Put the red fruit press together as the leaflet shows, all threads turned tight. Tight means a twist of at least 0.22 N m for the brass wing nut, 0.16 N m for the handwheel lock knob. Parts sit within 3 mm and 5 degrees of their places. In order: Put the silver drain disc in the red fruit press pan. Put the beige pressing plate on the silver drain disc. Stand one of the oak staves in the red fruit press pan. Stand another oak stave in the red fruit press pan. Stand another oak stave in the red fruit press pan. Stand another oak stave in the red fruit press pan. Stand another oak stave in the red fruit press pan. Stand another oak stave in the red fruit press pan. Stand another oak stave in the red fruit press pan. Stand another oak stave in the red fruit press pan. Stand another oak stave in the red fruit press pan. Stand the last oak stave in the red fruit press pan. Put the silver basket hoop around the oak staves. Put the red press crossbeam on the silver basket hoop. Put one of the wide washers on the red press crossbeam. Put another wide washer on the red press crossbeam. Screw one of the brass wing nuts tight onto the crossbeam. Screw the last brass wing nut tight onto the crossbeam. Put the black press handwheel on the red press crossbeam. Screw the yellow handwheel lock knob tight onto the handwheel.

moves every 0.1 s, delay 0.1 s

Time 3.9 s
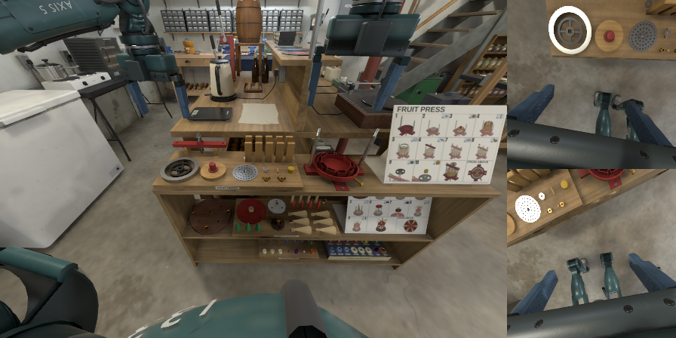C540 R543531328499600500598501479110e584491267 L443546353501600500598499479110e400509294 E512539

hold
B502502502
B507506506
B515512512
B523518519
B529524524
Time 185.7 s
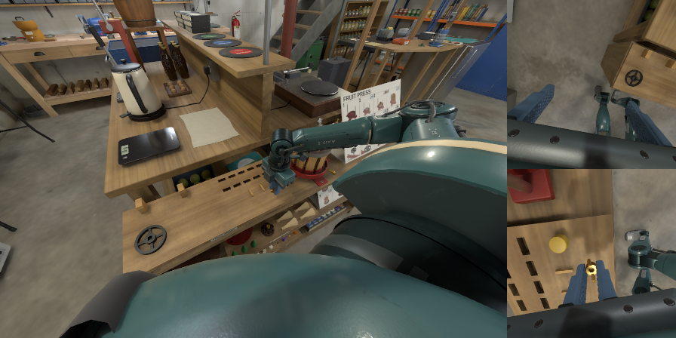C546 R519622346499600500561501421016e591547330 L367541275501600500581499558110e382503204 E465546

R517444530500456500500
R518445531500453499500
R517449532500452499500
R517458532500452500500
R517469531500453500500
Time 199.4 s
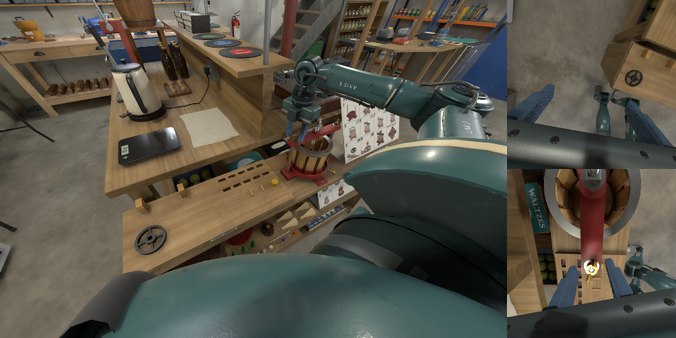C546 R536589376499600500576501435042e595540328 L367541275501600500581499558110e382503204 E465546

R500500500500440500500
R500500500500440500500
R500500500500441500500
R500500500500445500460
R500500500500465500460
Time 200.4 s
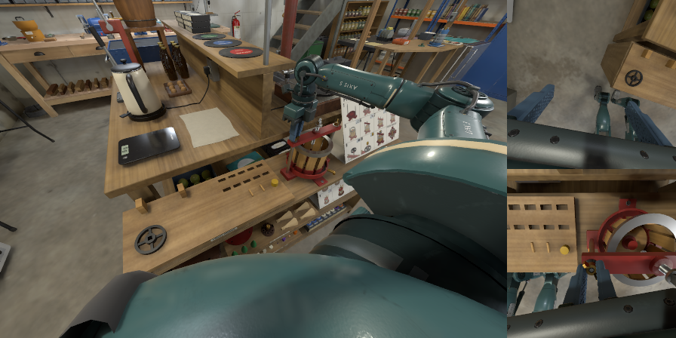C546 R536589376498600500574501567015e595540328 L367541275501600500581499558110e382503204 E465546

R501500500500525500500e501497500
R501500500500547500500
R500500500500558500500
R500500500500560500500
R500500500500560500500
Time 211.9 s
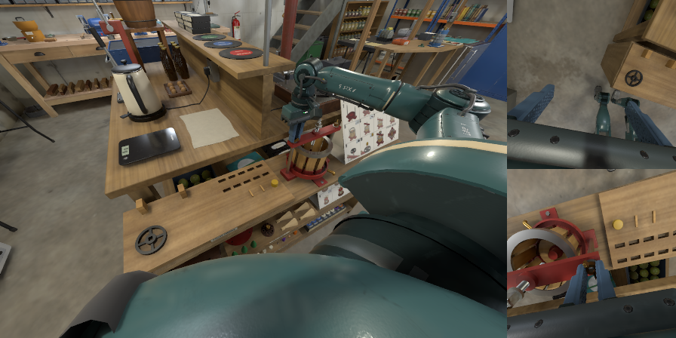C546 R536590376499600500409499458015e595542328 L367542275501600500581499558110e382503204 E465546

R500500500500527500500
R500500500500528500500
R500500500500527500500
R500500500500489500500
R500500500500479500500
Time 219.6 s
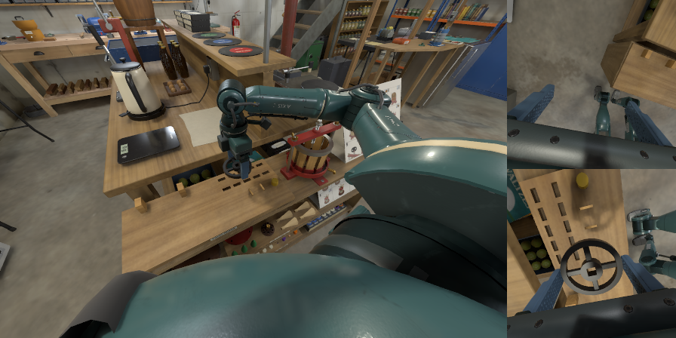C546 R490592346498600499548500412089e563546344 L367540275501600500581499558110e382502204 E465546

R554475533
R554476533
R554477533
R554478533
R554480533
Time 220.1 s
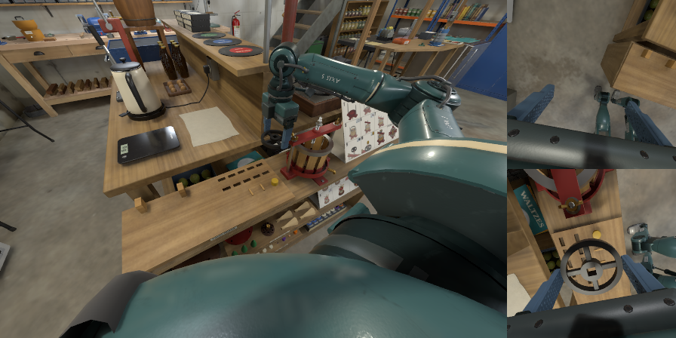C546 R520579365498600499548500412089e586540334 L367540275501600500581499558110e382502204 E465546

R554483532
R553486532
R552489532
R546494529
R538498523
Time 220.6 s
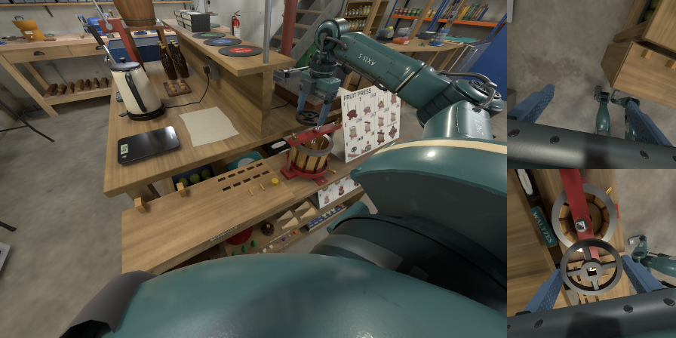C546 R549571382498600499548500412089e595537327 L367540275501600500581499558110e382502204 E465546

R526502516
R515504510500500500500
R507503505
hold
hold
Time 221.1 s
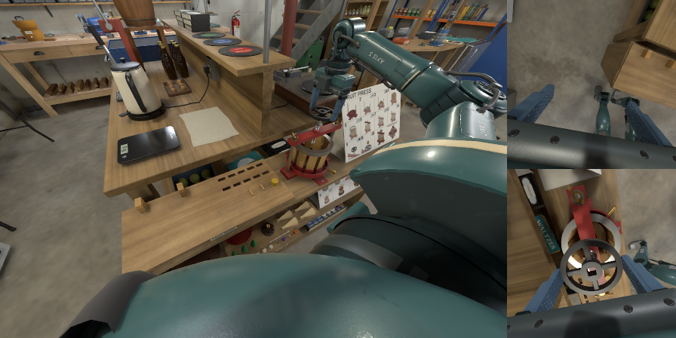C546 R559572389498600499548501412089e597537326 L367540275501600500581499558110e382502204 E465546

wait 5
R500501499
R500502500
R500503500
R500505500
R500505500
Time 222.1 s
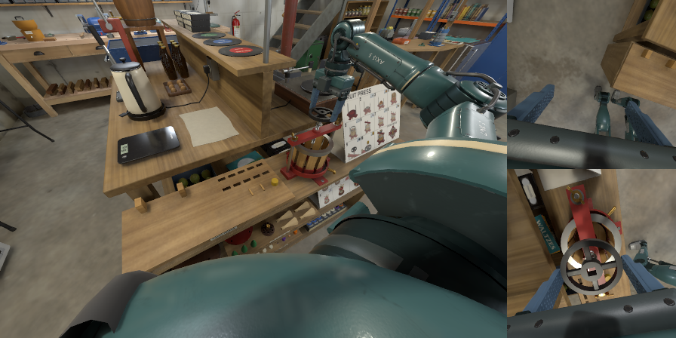C546 R559573389498600499548501412089e597538326 L367540275501600500581499558110e382502204 E465546

R500505500
R500505500
R500505500
R500505500
R500505500
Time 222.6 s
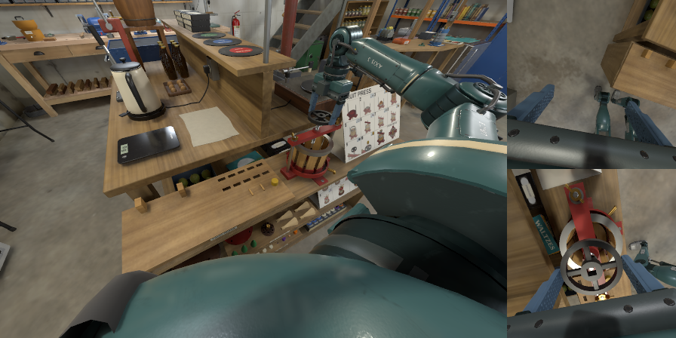C546 R559576389498600499548501412089e597538326 L367540275501600500581499558110e382502204 E465546

R500505500
R500505500
R500506499
R499505500
R499505500
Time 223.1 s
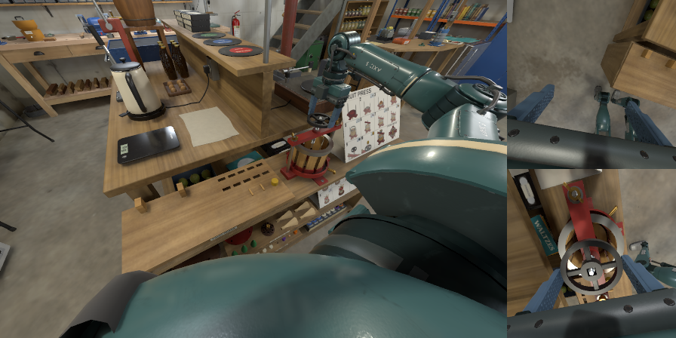C546 R559579389498600500548501412089e598538325 L367540275501600500581499558110e382502204 E465546

R499504500
R500503499
hold
hold
hold
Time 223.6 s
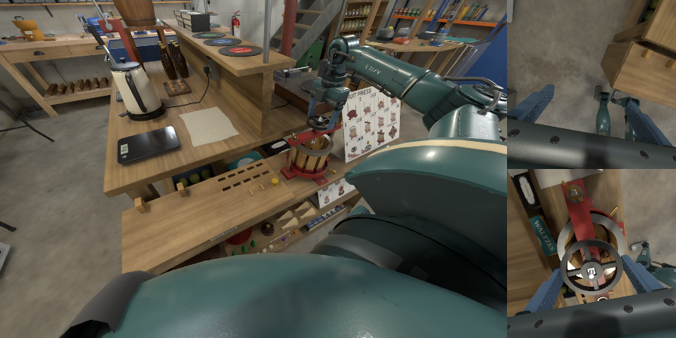C546 R559580389498600500548501412089e598538325 L367540275501600500581499558110e382502204 E465546

R500500500500500500500
hold
hold
hold
R500500500500500500517
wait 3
R498497499
R494489497
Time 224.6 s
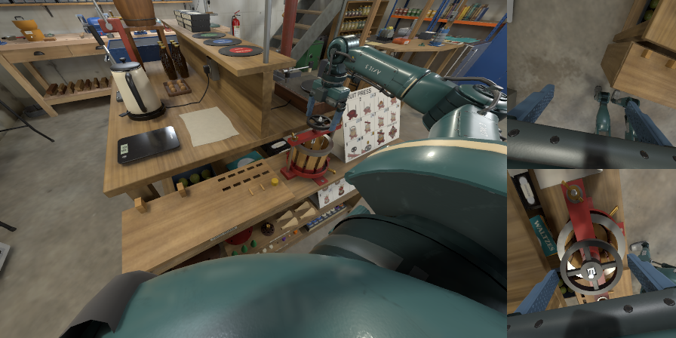C546 R559580389498600500548501412106e598538325 L367540275501600500581499558110e382502204 E465546

R486483494500500500460
R476483490500500500460
R467489485500500500460
R460498480500500500460
R456508476500500500460
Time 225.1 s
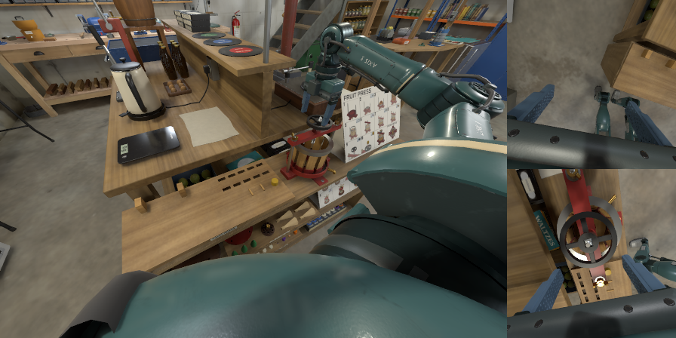C546 R549573384498600500548501412086e595538327 L367540275501600500581499558110e382502204 E465546

R455519473500500500465
R458529471
R463540468
R471549468
R481555472
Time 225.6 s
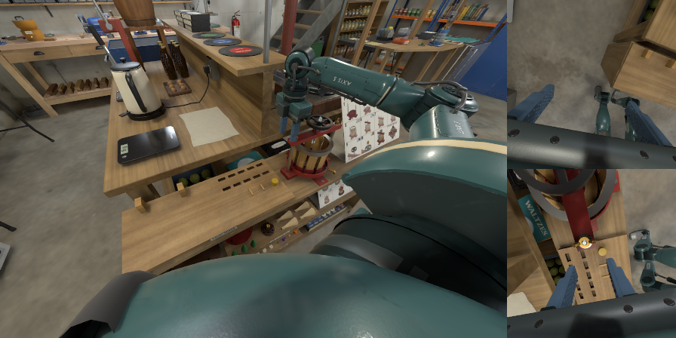C546 R527586369499600500548501412042e591542331 L367540275501600500581499558110e382502204 E465546

R490557479
R496556488e498510500
R499549496e495509502
R500536500
R500523500
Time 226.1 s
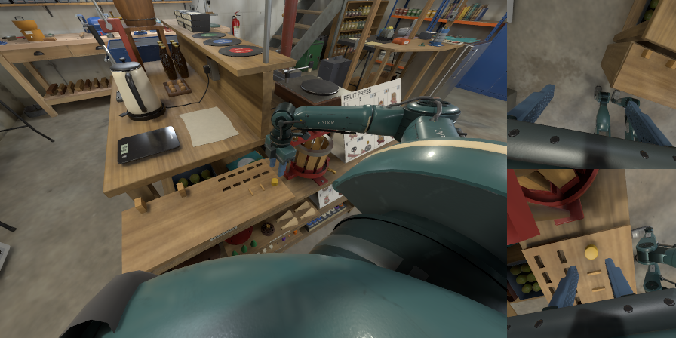C546 R521615359499600500548500412042e590548331 L367540275501600500581499558110e382502204 E465546

R500510500
hold
R501500500
hold
R500504500
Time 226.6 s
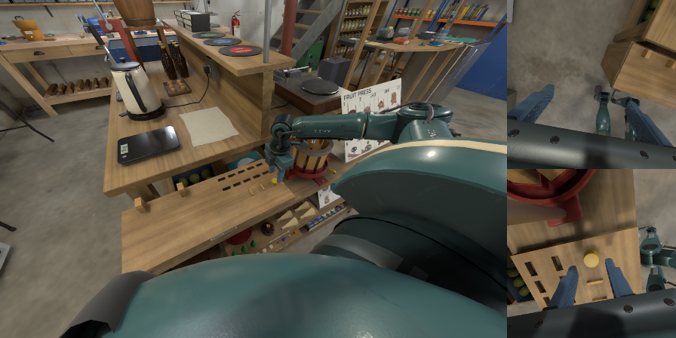C546 R521621359499600500548501412042e589550331 L367539275501600500581499558110e382502204 E465546

R500513500
R500521500
R500523500
R499518500
R500509500
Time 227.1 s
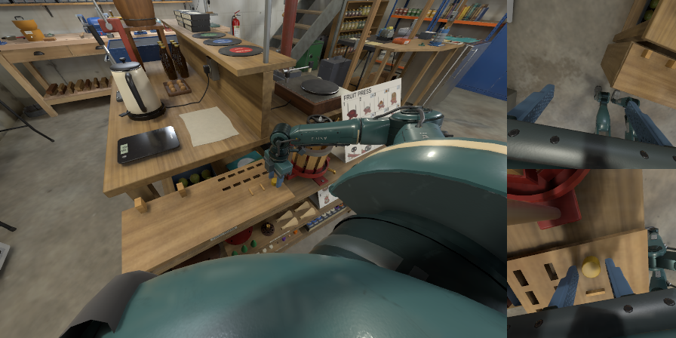C546 R521630359499600500548500412042e588552332 L367539275501600500581499558110e382502204 E465546

R500502500500499500460
R500500500500499500460
R500500500500500500462
hold
hold
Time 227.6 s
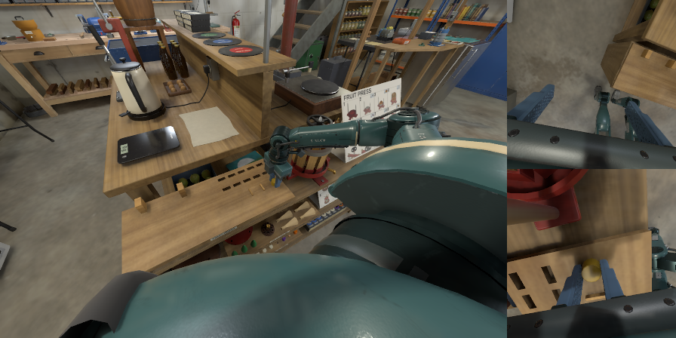C546 R521632360499600500548501412027e587553332 L367539275501600500581499558110e382502204 E465546

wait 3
R500486500
R500470500
R501455501500499500500
R504444500500497500500
R513438500500491499500
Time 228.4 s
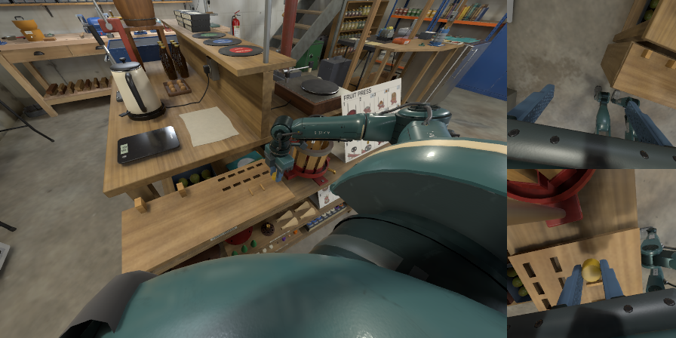C546 R521620360498600500549501413027e589549331 L367539275501600500581499558110e382502204 E465546

R523438501500483499500
R536445504500473500500
R545452509499466500500
R548457518499461500500
R547461527500459499500
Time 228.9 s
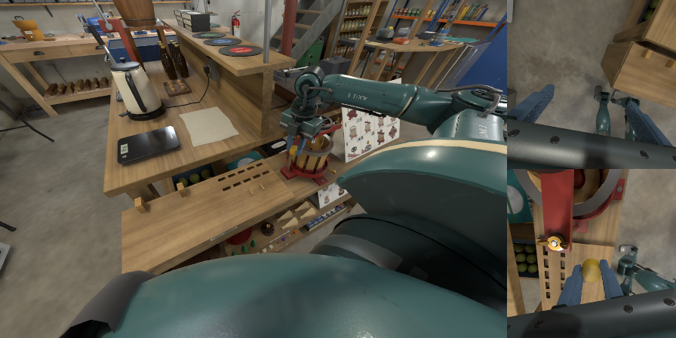C546 R536589361498600500579501438027e601539322 L367539275501600500581499558110e382502204 E465546

R542466536500458499500
R535470542500458499500
R525480542500463499500
R516491537501470500500
R508500527501478500500
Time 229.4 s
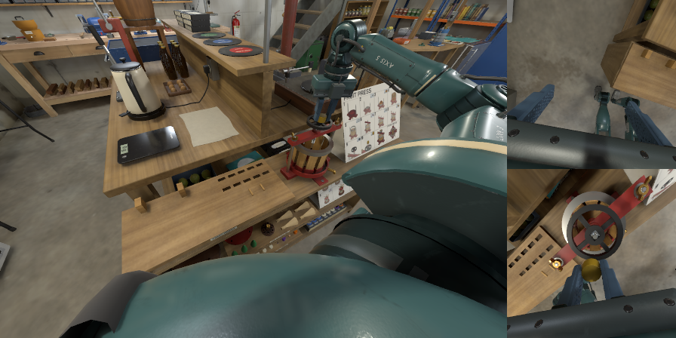C546 R557571380498600500600502509027e600538322 L367539275501600500581499558110e382502204 E465546

R504505517501487499500
R501505509501494499500
hold
hold
hold
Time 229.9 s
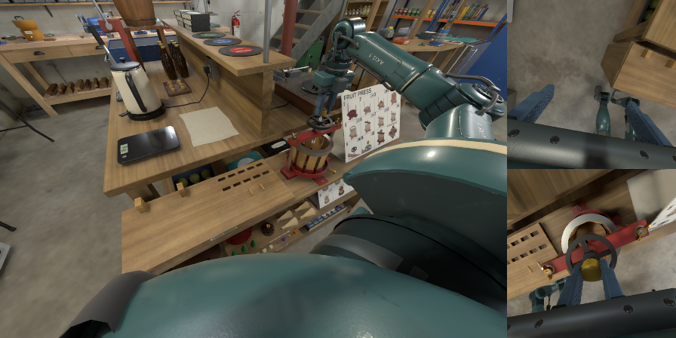C546 R559572389498600501595501531027e597539326 L367539275501600500581499558110e382502204 E465546

R500501500500498500500
R500502500500494500500
R500504500500494500500
R500505500500497500500
R500505500
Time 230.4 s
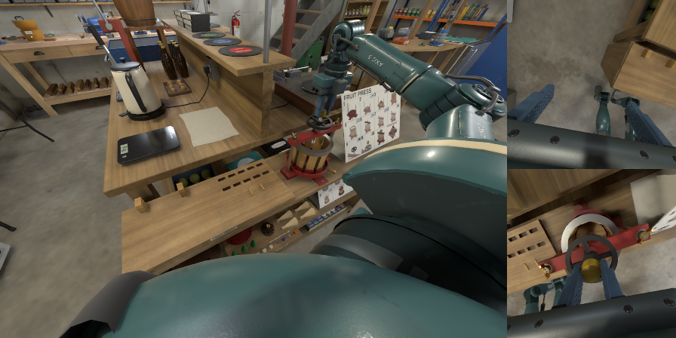C546 R559573389499600501593501537027e597539326 L367539275501600500581499558110e382502204 E465546

R500505500
R500505500
R500505500
R500503500500513500500
R500501500500537500500e501498500
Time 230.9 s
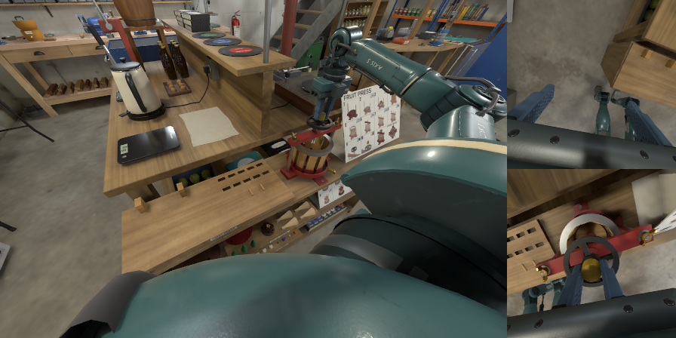C546 R559575389499600501594501535027e597539326 L367539275501600500581499558110e382502204 E465546

R500501500500554500500
R500501500500559500500
R500501500500559500500
R500501500500559500500
R500501500500560500500
